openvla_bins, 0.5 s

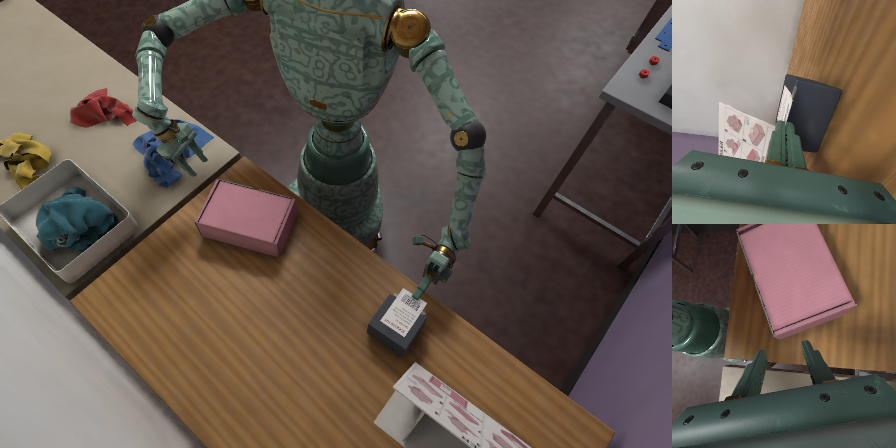R -414 -175 1465, 43 62 66, -43 78 -45, 49. L 220 195 1335, -59 75 -30, 7 42 90, 0. Base. Camera 1334, 0 -50 -86

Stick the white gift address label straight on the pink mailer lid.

128 128 128 128 128 128 113 136 105 109 130 129 127 1 128 128 128
